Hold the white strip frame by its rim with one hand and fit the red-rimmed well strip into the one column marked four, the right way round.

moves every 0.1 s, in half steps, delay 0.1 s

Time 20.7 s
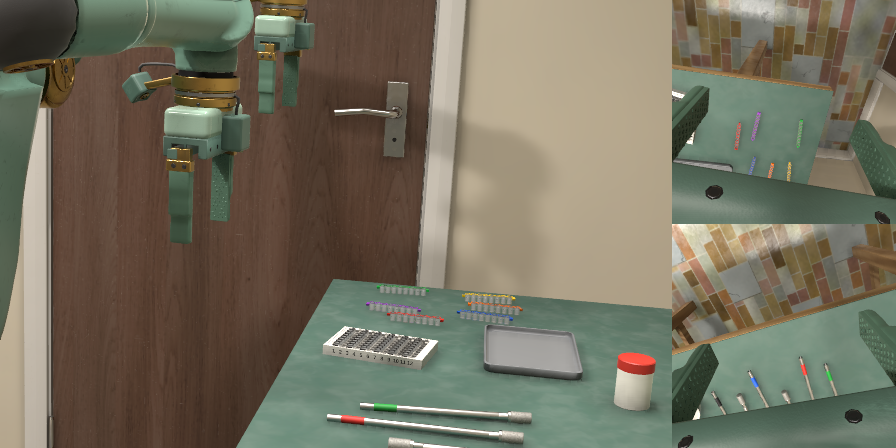C511 R468557528500600501523499597110e438500461 L482536637500600500524500597110e419477673

hold
R500504500 L500504500
R500514500e502508499 L500514500e497498489
R500530500e507520498 L502530501e495504482
R501542498e512532495 L502540499e499518483
R502550499499500502500e514538494 L502550499e502528488
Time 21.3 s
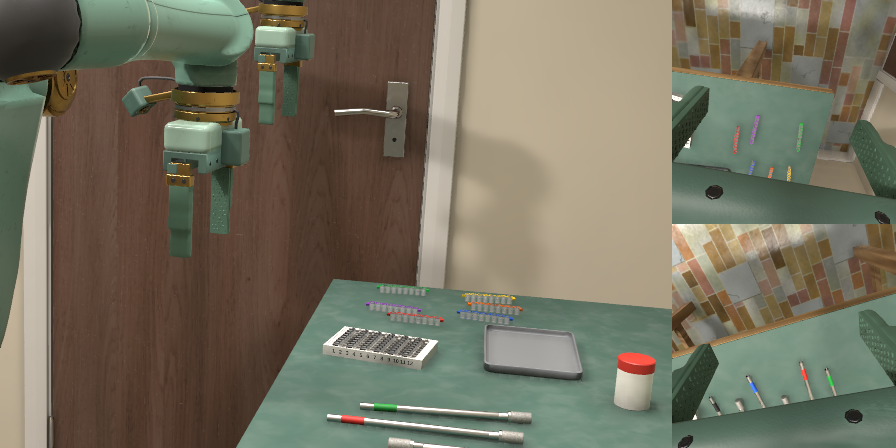C511 R468562528499600501523499597110e439503461 L482541637499600500524500597110e419477671

R500550500e514540494 L500550500e501532490
R499548502e514540494 L498546499e502534492
R500538500e512538493 L498538499499500502500e500532494
R500536500e512536493 L500536500e500532494
R498536499e512536493 L499536502e500534494
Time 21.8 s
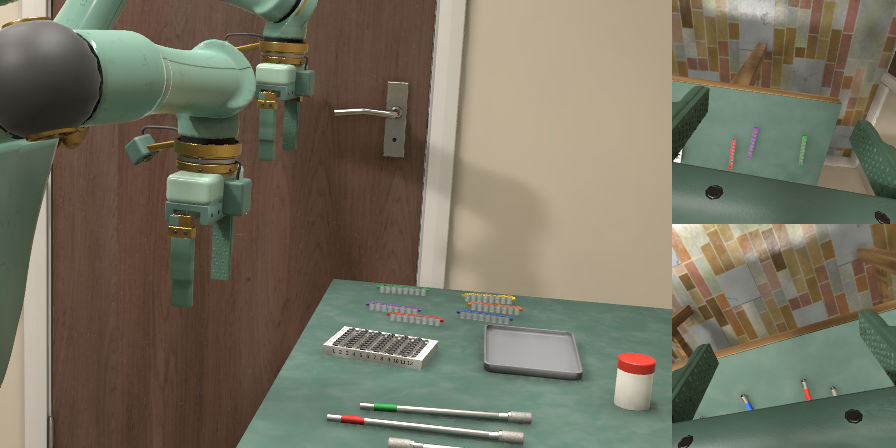C511 R468575528499600501523500597110e443513460 L483554637498600500524501597110e419486669

R498536499e514538494 L500536500e498534493
R498540499e515540492 L498538499e498536493
R500542500e516540495 L498540499e496536493
R499538502e516540495 L498540501e494536492
R498538501e516540495 L498540501e494536492
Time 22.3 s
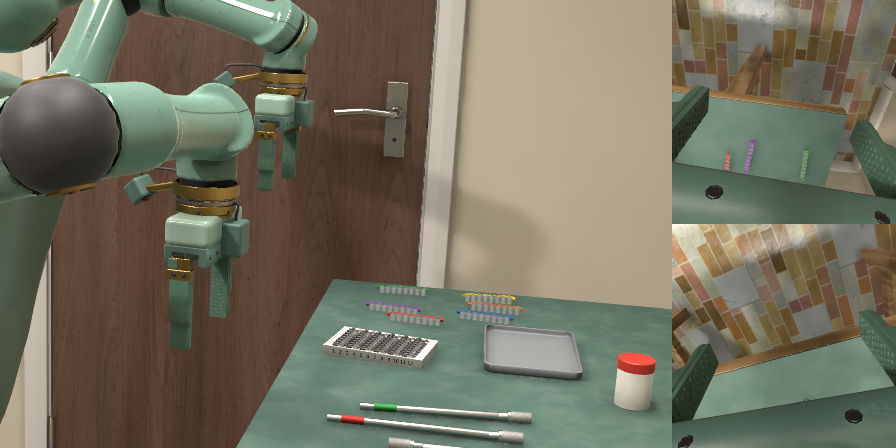C511 R468586528499600501523500597110e447524458 L483565637498600500524501597110e419495667

R498536501e516536495 L496536501501500498500e491534489
R498526501501500498500e514530494 L496524501e488530486
R496510501 L496510501e490516486
hold
hold
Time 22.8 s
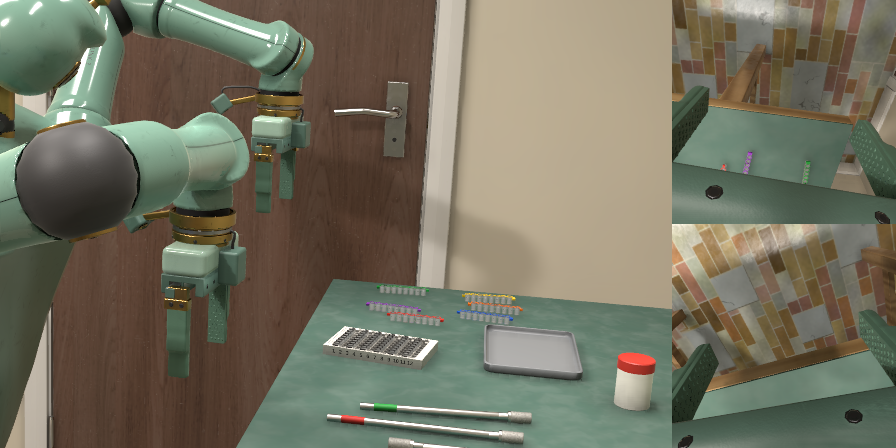C511 R468592528500600501523499597110e451532457 L482571637499600500524500597110e416503664

hold
hold
R501500502500502500500
R509498513502518494500 L510504495500510500500e517514513
R518498524502538488500 L524508491500520500500e536530526
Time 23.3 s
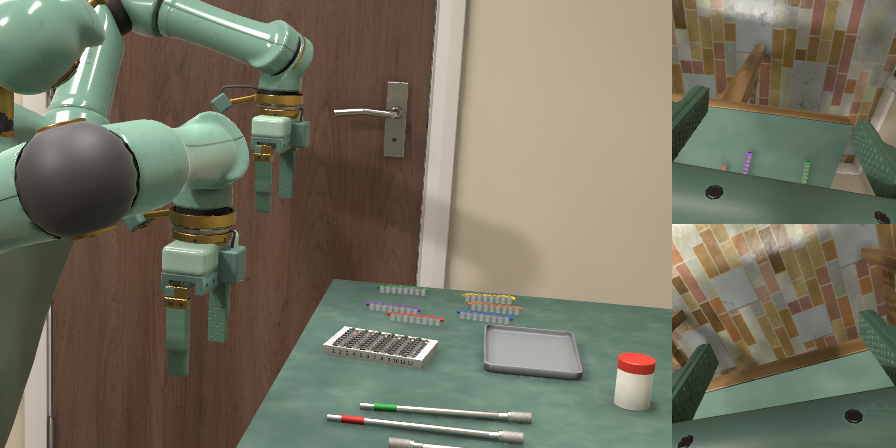C511 R468592529500600501525499597110e451532457 L482571637499600500525500597110e416503664

R529498536505556483500 L540514487500530500500e553532525
R535494544509568478500 L546516485500538500500
R536492546511572476500 L548516481501542498500
R538494547515572477500 L549518482501542498500
R538494547520572477500 L549518482498540499500
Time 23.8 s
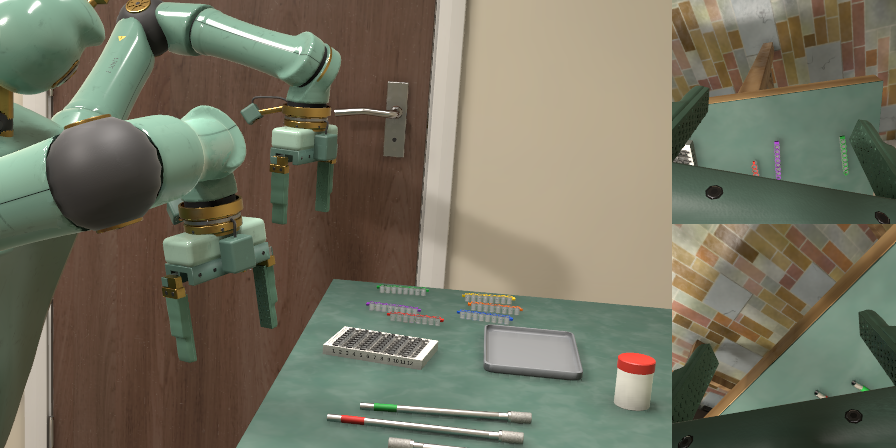C511 R476591539518598502572485568110e454532465 L493575633499600500554500584110e430510668

R538494547524572476500 L549518482498540499500
R535494548528570477500 L549516482501542498500
R535496548530568478500 L549516482501542498500
R537496549532566478500 L550516480499540498500
R537496549534566479500 L550516480499540498500
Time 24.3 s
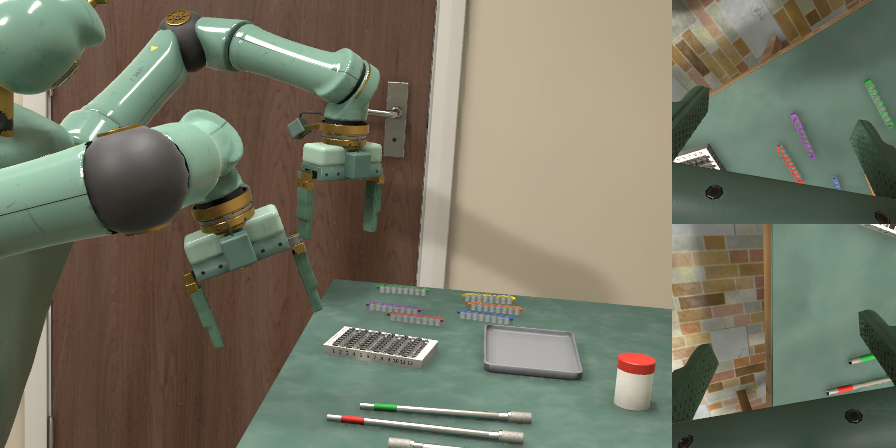C511 R486590552539592506592460504110e459535475 L507580628499600500581501558110e445514666

R536498546536566479500 L549516482499542498500
R536500546538564478500 L549516482501542498500
R536500546541562477500e509516547 L550516480501540498500
R536500546544562478500e502498549 L550516480499540498500
R536500546546560479500e497486551 L549516482499542498500
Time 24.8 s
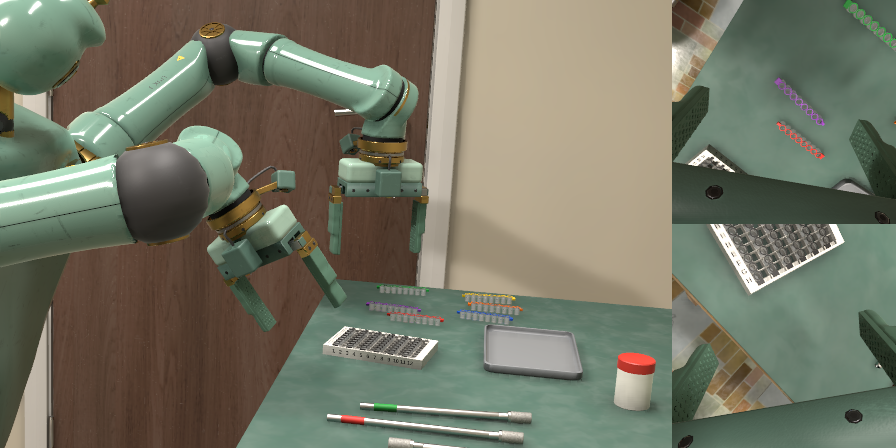C511 R496590565559581506566456439110e462540488 L520584623499600500597501525110e458518660

R535498548549556477500e494484553 L549516482501542498500
R536500546553552478500e494490555 L550516480501542498500
R537500545554550479500e493494550 L550516480501540498500
R528498538548542481500e495500544 L541512483499534498500e536526478
R522498530538530486500e496502534 L531510487499528498500e529530488
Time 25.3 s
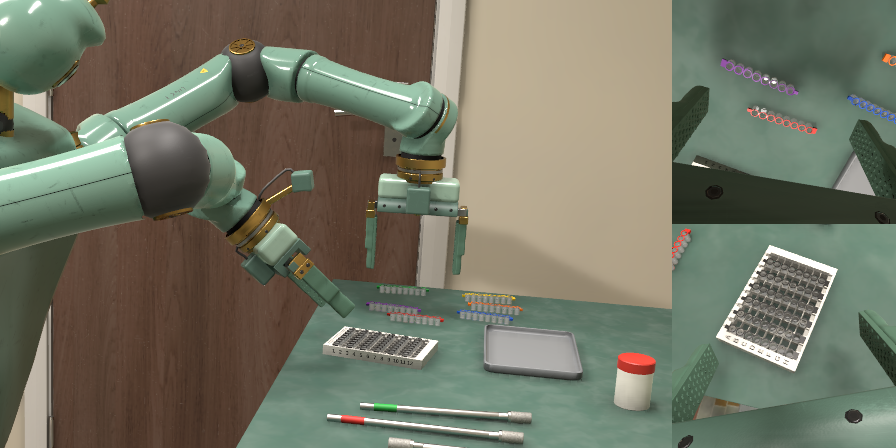C511 R506590577575566506519487403110e461537502 L534589619499600500599501488110e469523652

R512498516521516492500e497500518 L517504493e514518496
R503498505 L505500497501504498500
hold
hold
L498500499
hold
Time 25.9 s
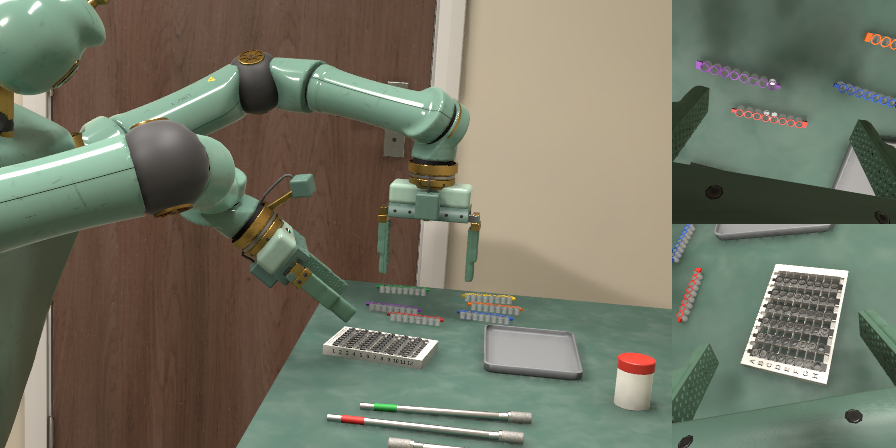C511 R508590580578562506508500400110e460537507 L537590618500600500598500479110e473527650

hold
R496498499
hold
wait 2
R505512504 L495512488500500500496
R511526505502500501500 L489526476500500500490
